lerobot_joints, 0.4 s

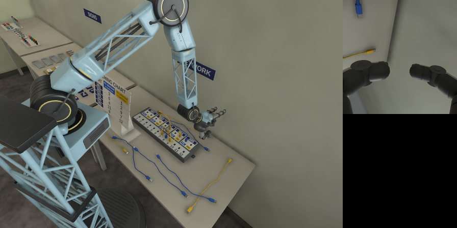R joints 39 52 -10 120 -15 -36 -11, 555 -512 233, 51 -44 -74, 79 -10 60, 27, tips 0 -26 158, 30 122 159, 0 24 160, -30 122 159. Torso joints 771. Base. Camera -250 -558 1050, 68 26 -69, 41 -91 6
{"j1.pos": 38.6, "j2.pos": 52.2, "j3.pos": -10.3, "j4.pos": 120.2, "j5.pos": -15.1, "j6.pos": -35.6, "j7.pos": -11.4, "grip.pos": 18, "thumb_x.pos": 0.0, "thumb_y.pos": -26.3, "thumb_z.pos": 158.0, "index_x.pos": 30.3, "index_y.pos": 122.2, "index_z.pos": 159.2, "middle_x.pos": 0.0, "middle_y.pos": 23.9, "middle_z.pos": 160.1, "ring_x.pos": -30.3, "ring_y.pos": 122.4, "ring_z.pos": 159.1, "t1.pos": 771.4, "forward.pos": 0.0, "left.pos": 0.0, "turn_left.pos": 0.0}

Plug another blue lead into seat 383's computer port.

{"j1.pos": 35.3, "j2.pos": 60.2, "j3.pos": -10.0, "j4.pos": 104.3, "j5.pos": -7.6, "j6.pos": -6.7, "j7.pos": -10.4, "grip.pos": 18, "thumb_x.pos": 0.0, "thumb_y.pos": -26.4, "thumb_z.pos": 157.7, "index_x.pos": 30.3, "index_y.pos": 125.6, "index_z.pos": 155.9, "middle_x.pos": 0.0, "middle_y.pos": 24.0, "middle_z.pos": 160.0, "ring_x.pos": -30.3, "ring_y.pos": 125.6, "ring_z.pos": 155.9, "t1.pos": 771.4, "forward.pos": 0.0, "left.pos": 0.0, "turn_left.pos": 0.0}
